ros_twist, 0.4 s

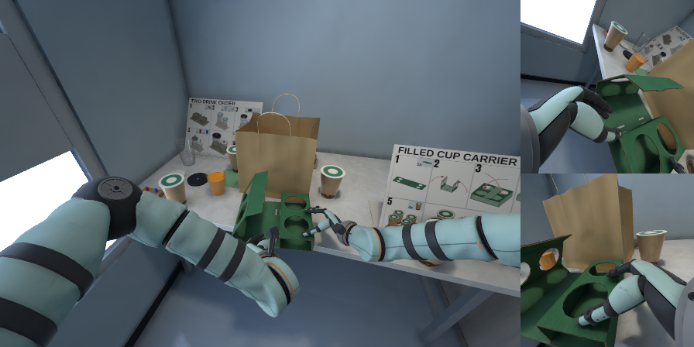R 648 -103 59, 19 80 -56, 98 -17 9, 81, tips 21 -7 104, 19 86 105, 9 90 104. L 563 18 90, 84 -41 -35, -23 -86 45, 27, tips 11 -19 105, 18 -59 105, 3 -57 105. Base. Head 4 22. Camera 199 6 549, 82 6 -56, 7 -100 -2

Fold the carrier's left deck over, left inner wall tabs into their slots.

right_twist: {linear: {x: 0.000, y: 0.001, z: 0.000}, angular: {x: 0.00, y: 0.00, z: 0.00}}
right_gripper: {position: 0.081}
right_thumb: {thumb_x: 0.000, thumb_y: 0.000, thumb_z: 0.000}
right_index: {index_x: 0.000, index_y: 0.000, index_z: 0.000}
right_middle: {middle_x: 0.000, middle_y: 0.000, middle_z: 0.000}
left_twist: {linear: {x: 0.000, y: 0.027, z: 0.038}, angular: {x: -1.56, y: 0.15, z: 0.06}}
left_gripper: {position: 0.024}
left_thumb: {thumb_x: 0.000, thumb_y: 0.000, thumb_z: 0.000}
left_index: {index_x: 0.000, index_y: 0.000, index_z: 0.000}
left_middle: {middle_x: 0.000, middle_y: 0.000, middle_z: 0.000}
cmd_vel: {linear: {x: 0.000, y: 0.000}, angular: {z: 0.000}}
head: {pan: 0.00, tilt: 0.00}
